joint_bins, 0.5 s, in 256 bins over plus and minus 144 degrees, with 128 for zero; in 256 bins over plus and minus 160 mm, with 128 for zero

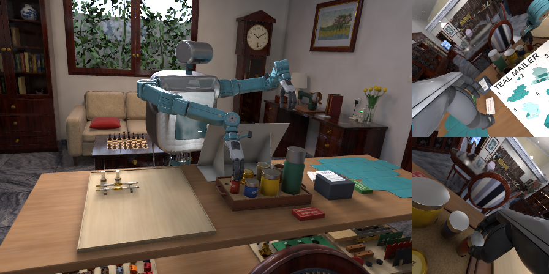R joints 95 5 -102 55 56 -72 85, 675 -85 931, 2 -1 -100, 91 -42 3, 30, tips 16 25 124, 25 70 125, 6 69 125. L joints 126 78 -91 113 90 -78 26, 469 360 1152, 0 -1 -100, -98 18 0, 51, tips 15 -14 125, 24 -80 125, 6 -79 125. Torso joints 296. Base. Camera 1514 -750 1391, -82 50 -28, 51 86 6

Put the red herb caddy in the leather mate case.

126 128 128 127 127 129 128 40 128 128 128 128 128 128 128 128 128 128 128 128 128 128 128 128 136 128 128 128 128 128 128 128 128 128 128 128 128 128
